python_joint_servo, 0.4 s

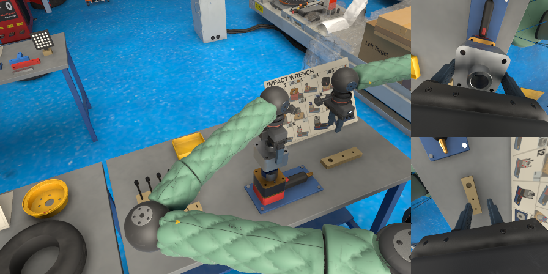R joints 85 54 -87 127 -94 91 -7, 612 -195 171, 0 0 -100, 98 -19 0, 34. L joints 84 47 -78 127 91 -98 -21, 599 134 241, 1 -1 -100, -98 19 -1, 92. Torso joints 658. Camera 3 675 1035, 66 -33 -67, -52 -85 -9
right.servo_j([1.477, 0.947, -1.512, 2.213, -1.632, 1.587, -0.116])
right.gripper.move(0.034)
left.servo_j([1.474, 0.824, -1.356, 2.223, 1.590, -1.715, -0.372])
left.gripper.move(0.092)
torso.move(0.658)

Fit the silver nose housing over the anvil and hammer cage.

right.servo_j([1.474, 0.948, -1.515, 2.214, -1.637, 1.584, -0.116])
left.servo_j([1.447, 0.829, -1.385, 2.227, 1.546, -1.688, -0.376])
left.gripper.move(0.080)
torso.move(0.661)
